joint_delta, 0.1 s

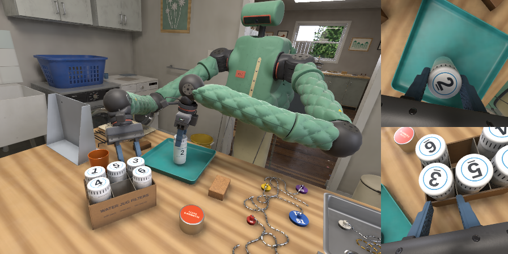R joints 60 16 -48 74 -110 78 -33, 974 31 85, 17 56 -81, 96 -29 0, 42. L joints 68 33 -67 105 -107 96 4, 768 51 106, 7 -13 -99, -88 -47 0, 51. Torso joints 659. Camera 1265 503 440, -72 -59 -38, -65 76 6

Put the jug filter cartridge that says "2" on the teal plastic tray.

R500498499497500500499500 L496501497500495495499487
